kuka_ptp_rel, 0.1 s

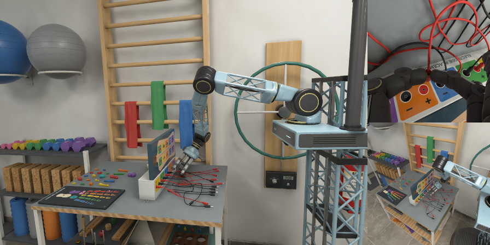R joints -1 72 -41 107 -65 -69 -15, 719 -217 863, 53 35 -77, 2 91 42, 3, tips 0 -15 159, 30 98 175, 0 12 162, -30 95 176. Torso joints 664. Camera 542 1211 1394, 10 -98 -15, -99 -10 -4

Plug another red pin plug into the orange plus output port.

PTP_REL {A1 0.05, A2 0.14, A3 0.08, A4 -0.36, A5 -0.01, A6 0.15, A7 0.20}
GRIP(0.0)
